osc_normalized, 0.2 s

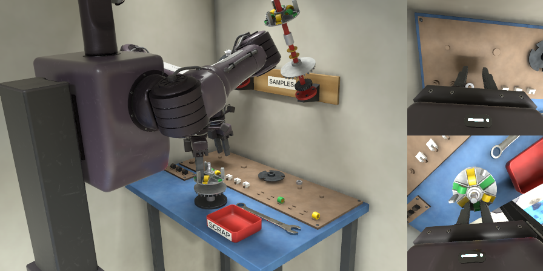R 403 79 961, 0 0 -100, -60 -80 0, 24. L 663 213 923, 21 -3 -98, -12 -99 0, 34. Base. Camera -411 -786 1472, 66 68 -31, 70 -71 -5

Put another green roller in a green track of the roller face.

[0.000, 0.000, 0.000, 0.000, 0.000, 0.000, 0.48, 0.000, 0.000, 0.000, 0.000, 0.000, 0.000, 0.38, 0.000, 0.000, 0.000]
